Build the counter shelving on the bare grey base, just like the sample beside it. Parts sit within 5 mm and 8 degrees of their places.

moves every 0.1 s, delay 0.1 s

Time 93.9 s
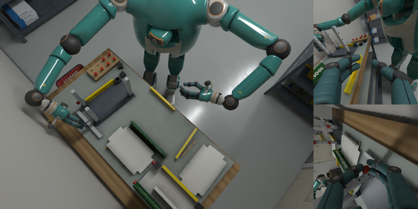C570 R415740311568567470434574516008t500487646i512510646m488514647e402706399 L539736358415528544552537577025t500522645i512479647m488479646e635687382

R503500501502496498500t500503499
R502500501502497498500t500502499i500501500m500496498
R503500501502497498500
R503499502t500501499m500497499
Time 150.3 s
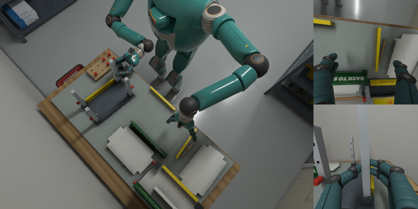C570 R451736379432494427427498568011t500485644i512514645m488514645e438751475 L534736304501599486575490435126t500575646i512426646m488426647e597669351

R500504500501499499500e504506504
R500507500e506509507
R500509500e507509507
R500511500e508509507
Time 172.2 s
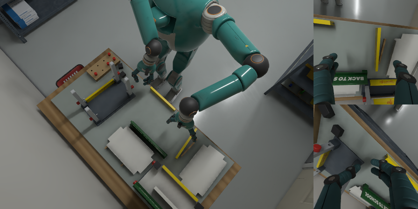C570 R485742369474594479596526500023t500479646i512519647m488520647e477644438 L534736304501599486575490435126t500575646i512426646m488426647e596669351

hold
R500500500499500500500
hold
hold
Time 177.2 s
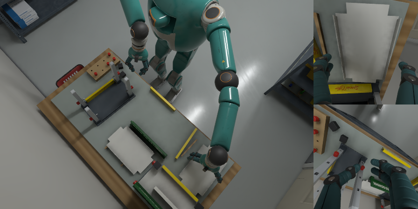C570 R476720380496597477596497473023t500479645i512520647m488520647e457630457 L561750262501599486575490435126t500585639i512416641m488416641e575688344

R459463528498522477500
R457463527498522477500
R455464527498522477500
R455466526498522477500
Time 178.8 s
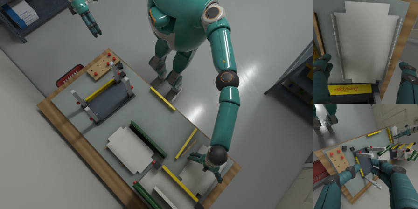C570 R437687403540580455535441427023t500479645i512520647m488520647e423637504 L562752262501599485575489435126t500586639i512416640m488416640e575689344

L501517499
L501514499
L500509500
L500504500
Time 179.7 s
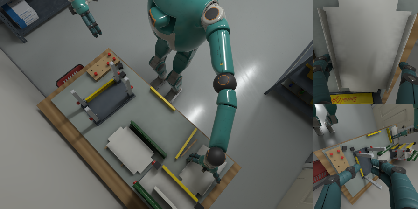C570 R437687403540580455535441427023t500479645i512520647m488520647e423637504 L562759261501599485575489435126t500583641i512417641m488418641e574693344

Lt500492504i500510505m500510504
Lt500501500i500501501m500502501
Lt500490504i500509503m500510504
Lt500478507i500517506m500518506
Lt500474507i500521506m500522506
Lt500471507i500523507m500525507
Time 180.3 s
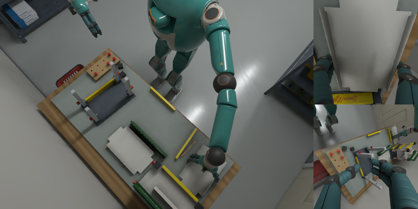C570 R436687404540580455535441427023t500479645i512520647m488520647e423637504 L562758262501599485575490435126t500576644i512422644m488423644e574693344

L500502499499501499500
L500501499
L501500499500500499500m500525508
L501493499
L500486499
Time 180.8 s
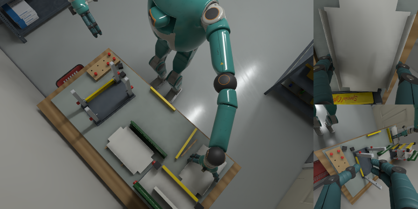C570 R437687403540580455535441427023t500479645i512520647m488520647e422637504 L562758262502599485575489435126t500576644i512422644m488422644e574692343

L500485500
L500489501
hold
hold
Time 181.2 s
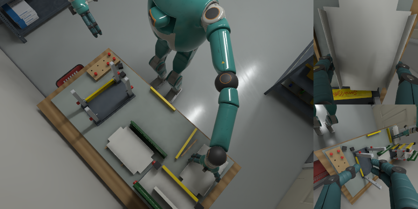C570 R437687403540580455535441427023t500479645i512520647m488520647e423637504 L562753262502599485575489435126t500576644i512422644m488422645e575690344

L499499500
hold
hold
hold
hold
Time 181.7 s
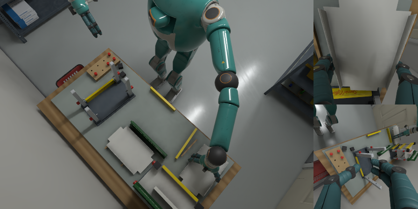C570 R437687403540580455535441427023t500479645i512520647m488520647e423637504 L562753262502599485575489435126t500576644i512422644m488422645e575690344

L501493504
L501485510
L502477518
L500475525
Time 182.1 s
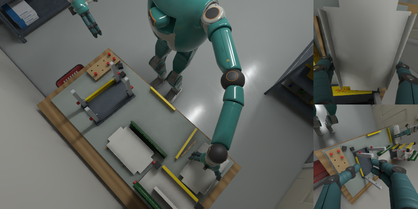C570 R437687403540580455535441427023t500479645i512520647m488520647e423637504 L562748265502599485575488435126t500576644i512422644m488422645e584683345

L496473530
L490474531e527476513
L483475529
L476477526
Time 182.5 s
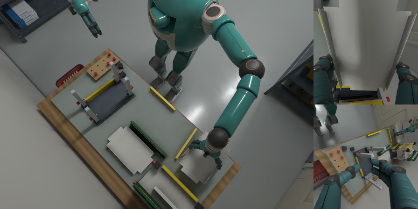C570 R437687403540580455535441427023t500479645i512520647m488520647e422637504 L559737278502599484575488435126t500576644i512422644m488422645e596673350

L471478523
L470480522501500501500
L469481522502501502500
L470482522503501502500
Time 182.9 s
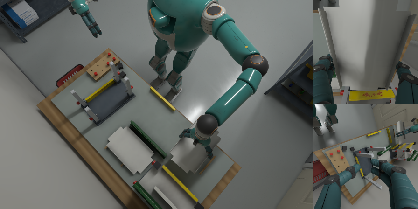C570 R437687403540580455535441427023t500479645i512520647m488520647e422637504 L546728288501599485575490434126t500576644i512422644m488422645e596670351

L469483522504501502500
L469483522504502503500
L469484523503502503500
L469484523503501503500e488491499
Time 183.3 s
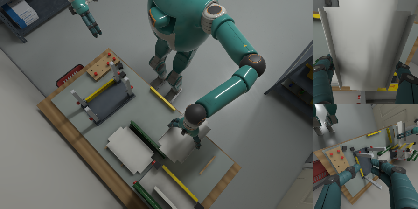C570 R437687403540580455535441427023t500479645i512520647m488520647e422637504 L532722297497599490574496432126t500576644i512422644m488423645e592668350

L468484523504501503500
L469484522503501503500
L468486523503502502500
L468486523503502502500
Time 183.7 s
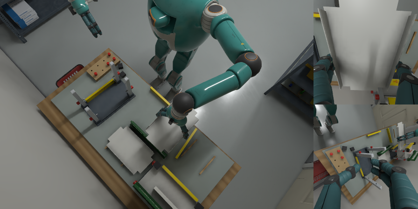C570 R437687403540580455535441427023t500479645i512520647m488520647e423637504 L518715307493600495572502431126t500576644i512422644m488423645e586665349

L468486523503501503500
L469486523502501502500
L468487524501502501500
L468487524499503500500
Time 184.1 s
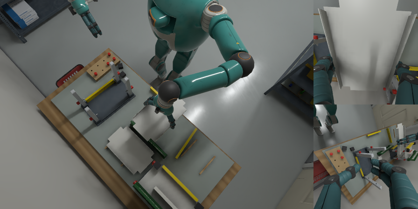C570 R437687403540580455535441427023t500479645i512520647m488520647e423637504 L504710318490599498571506430126t500576644i512422644m488423645e577663349

L468487524497503500500
L468488523496502500500
L467488524497502500500e475489504
L467488524497502499500
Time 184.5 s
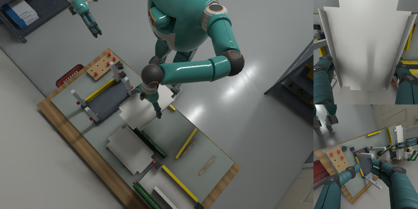C570 R437687403540580455535441427023t500479645i512520647m488520647e423637504 L490705328490599494568502427126t500576644i512422644m488423645e567659350

L468489524
L468490524499501500500
L467490524
L467490523
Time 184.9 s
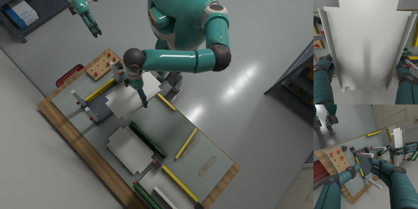C570 R437687403540580455535441427023t500479645i512520647m488520647e423637504 L476701338491599492567500426126t500576644i512422644m488423645e554656352

L466491524
L467492524
L467494523
L465496521
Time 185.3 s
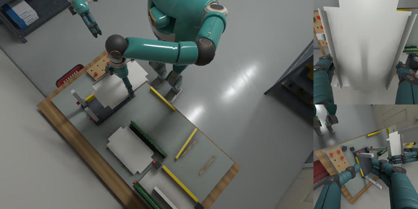C570 R436687403540580455535441427023t500479645i512520647m488520647e422637504 L461697349491599492567500426126t500576644i512422644m488423645e539655358

L463501514
L462506505
L466511497
L473513493
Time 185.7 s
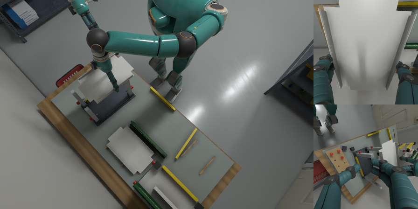C570 R436687403540580455535441427023t500479645i512520647m488520647e423637504 L445700352491599493567500426126t500576644i512422644m488423645e523658366

L483511493499500501500
L491508495
L497505498
L499502500
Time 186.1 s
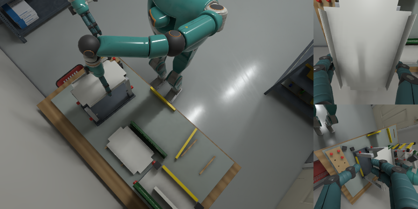C570 R437687403540580455535441427023t500479645i512520647m488520647e423637504 L440704350491599492567500426126t500576644i512422644m488423645e517661369

L500499500
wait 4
L500500500
L499502500500500499500
L499503500
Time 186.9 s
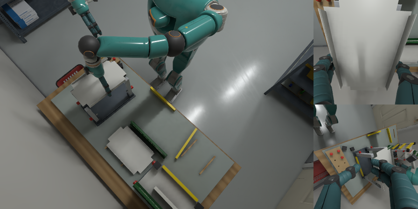C570 R437687403540580455535441427023t500479645i512520647m488520647e422637504 L440705350490599492567500426126t500576644i512422644m488423645e517661370

L499504500
L499503499
L499503500
L499503500
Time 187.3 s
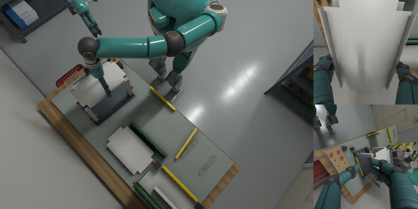C570 R437687403540580455535441427023t500479645i512520647m488520647e422637504 L439707349491599492567500426126t500576644i512422644m488423645e516662370

L499504500500500499500
L499504500
L500504500
L501504500
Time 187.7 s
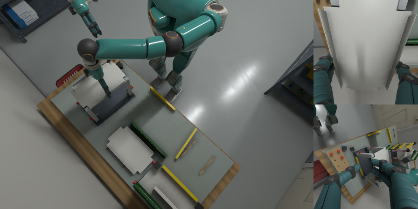C570 R436687403540580455535441427023t500479645i512520647m488520647e422637504 L439709349492599492567499426126t500576644i512422644m488423645e516663370

L501504500
L500505501
L500505501
L500503500i500521507m500526507
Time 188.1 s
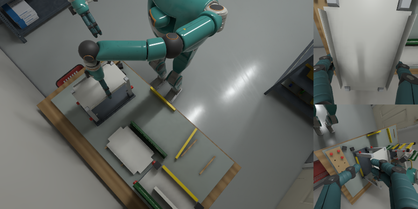C570 R437687403540580455535441427023t500479645i512520647m488520647e422637504 L439711349492599492567499426126t500576644i512422644m488423645e516664369

hold
hold
L500499501
hold
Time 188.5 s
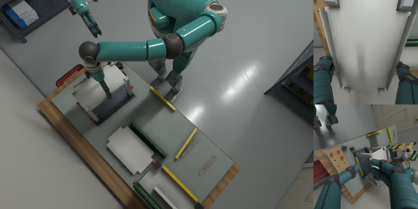C570 R437687403540580455535441427023t500479645i512520647m488520647e422637504 L439712349492599492567499426126t500577644i512422644m488423645e516665369

hold
hold
L501506500
L501513500
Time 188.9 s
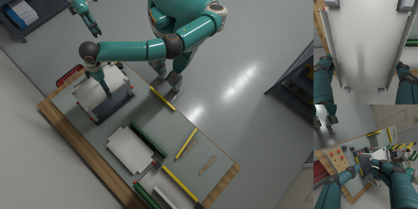C570 R436687403540580455535441427023t500479645i512520647m488520647e422637504 L439712349492599492567499426126t500577644i512422644m488423645e516665368

L501520500
L500522500
L500525500500500501500
L501525501
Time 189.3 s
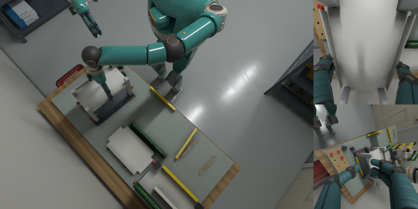C570 R436687403540580455535441427023t500479645i512520647m488520647e422637504 L439722349492599492567499426126t500577644i512423644m488423645e518669366

L501525500
L500523500
L500521501
L501518501
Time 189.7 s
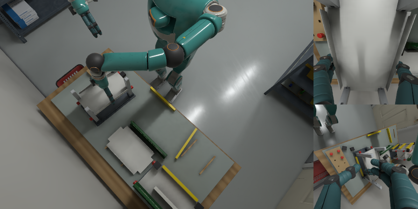C570 R437687403540580455535441427023t500479645i512520647m488520647e422637504 L439733349492599491567499426126t500577644i512423644m488423645e518674364

L501513500
L500508500t500471507i500520506
L500503501
hold
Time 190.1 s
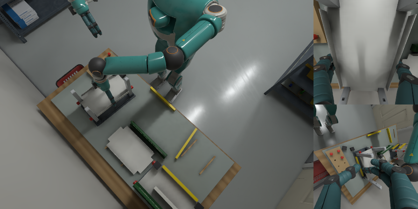C570 R437687403540580455535441427023t500479645i512520647m488520647e423637504 L439738349491599491567499426126t500577644i512422644m488423645e518676363

hold
hold
hold
hold
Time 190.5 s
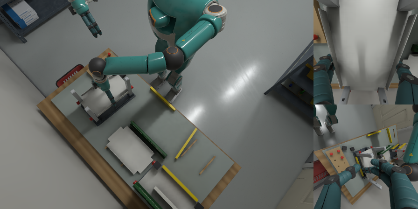C570 R437687403540580455535441427023t500479645i512520647m488520647e422637504 L439738349491599492567500426126t500577644i512423644m488423645e518676363

hold
L500501500499501500500t500485505i500510504m500513505
Lt500501500i500500501m500500501
Lt500501500i500499499m500499499
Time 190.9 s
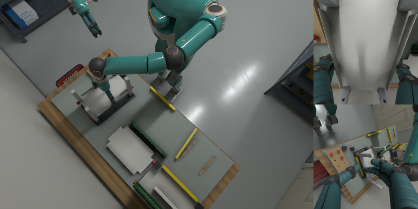C570 R437687403540580455535441427023t500479645i512520647m488520647e422637504 L439738349491599491567499425126t500577644i512422644m488422645e519676363

Lt500502499i500498498m500498498
Lt500502499i500497498m500497498
L500499500t500508495i500493495m500494496
L500494500t500506496i500494496
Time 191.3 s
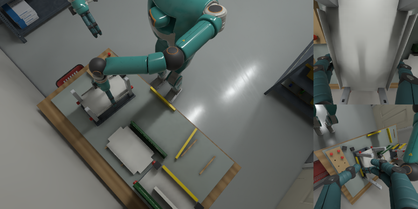C570 R436687403540580455535441427023t500479645i512520647m488520647e422637504 L439738349491599491567499425126t500581642i512418642m488419643e519676363

L500488500t500503498i500498499m500498499
L501481500500499500500i500502502
L501477501
L500484501i500502501m500501500
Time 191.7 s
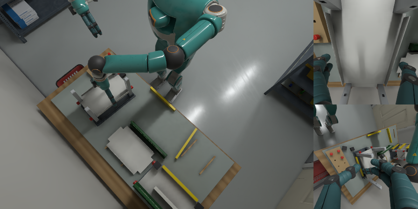C570 R437687403540580455535441427023t500479645i512520647m488520647e422637504 L440732350491599491567499426126t500586639i512416640m488416641e519673363

L500495500t500499500
hold
hold
L503488501t500497502i500503502m500503502
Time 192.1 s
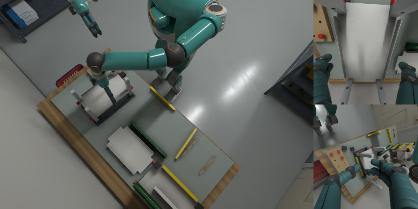C570 R436687403540580455535441427023t500479645i512520647m488520647e422637504 L440730350491599491567499426126t500584640i512417641m488417641e519672364

L506475502t500490506i500510506m500511506
L510461504i500511505
L514453506t500490504i500511504m500510504
L517445506t500492501i500510501m500510501
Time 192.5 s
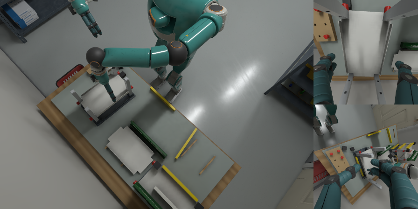C570 R437687403540580455535441427023t500479645i512520647m488520647e422637504 L443717351491599491567499426126t500576645i512426646m488426646e523664363

L518443507501500500500i500513500m500513500
L518443509505497500500t500496500i500512500m500511500
L517449513511492501500t500492500i500512500m500512500
L514468526519487503500t500490500i500512500m500512500e514487498
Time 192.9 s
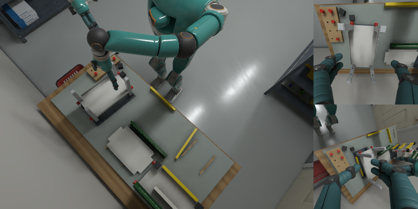C570 R437687403540580455535441427023t500479645i512520647m488520647e422637504 L451693355490599496569504428110t500568646i512441647m488440647e528653365

L511489540526483504500t500491500i500512500m500512500e521499488
L510505547529481504500t500492500i500512500m500512500e527512479
L510514547530480504500t500492500i500512500m500512500e532521474
L510518547530480505500t500491500i500512500m500512500
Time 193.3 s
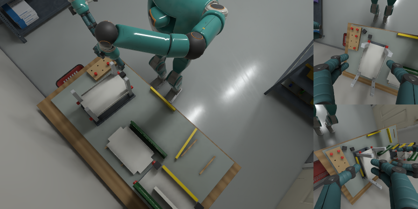C570 R436687403540580455535441427023t500479645i512520647m488520647e422637504 L455689373481594529583531454083t500556646i512456647m488455647e539656357

L510522548531480505500t500490500i500512500m500512500e540520478
L509525548531480505500t500490500i500512500m500512500e541502488
L508528546531480504500t500490500i500512500m500512500e539495494
L506532541531480504500t500490500i500512500m500512500e532507492
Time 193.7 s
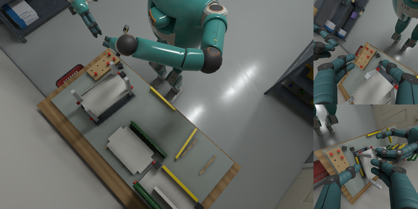C570 R437687403540580455535441427023t500479645i512520647m488520647e423637504 L458697394462572558588548498057t500544646i512470647m488470647e556659351

L503537535531480505500t500489500i500505500m500505500e522522489
L496546522530480505500t500488500i500504500m500505500e511539486
L489553509527482504500t500488500e502557485
L485558502519487503500t500494500i500501500m500501500e493564489
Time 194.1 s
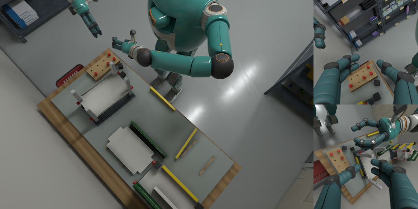C570 R437687403540580455535441427023t500479645i512520647m488520647e422637504 L457714406439540569579544544035t500531646i512478647m488478647e562674345

L484559501512491502500t500493498i500507498m500507498e489565494
L484552501506495501500t500496500i500501500m500501500e487554499
L486545500t500494498i500503499m500504499
L490532500t500489497i500507498m500507498
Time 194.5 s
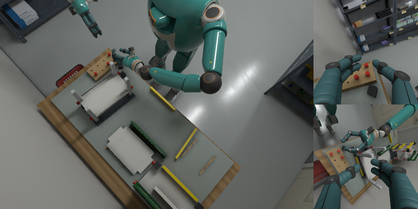C570 R436687403540580455535441427023t500479645i512520647m488520647e422637504 L450737406431528567572537559024t500523645i512482646m488482646e556697345

L494523501t500499500i500498500m500498500
L496512501i500496501m500496501
Lt500504502
hold
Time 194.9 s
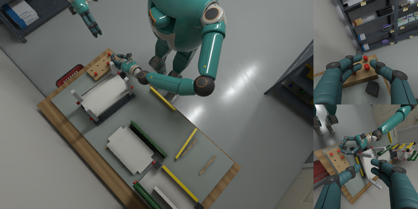C570 R437687403540580455535441427023t500479645i512520647m488520647e422637504 L448746407431528567572538559021t500520645i512481646m488482646e554702345

hold
hold
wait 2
L497504501500500501500
L494509503
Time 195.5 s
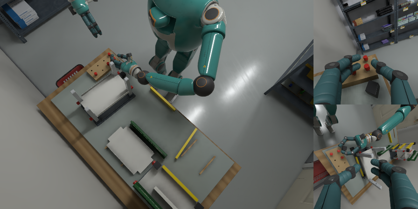C570 R437687403540580455535441427023t500479645i512520647m488520647e422637504 L447746407431527567572538559023t500521645i512480646m488481646e554703346

L493513504499500501500
L493513504
L495511504
L497507503
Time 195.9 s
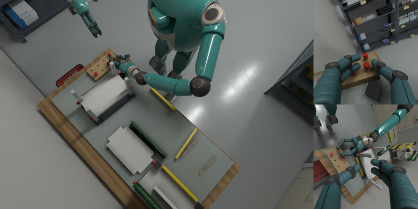C570 R437687403540580455535441427023t500479645i512520647m488520647e422637504 L445752409431527567571539558023t500521645i512480646m488481646e551708347

L499504501
hold
L500500500
hold
Lt500496500i500503500m500504500
Lt500495500i500504500
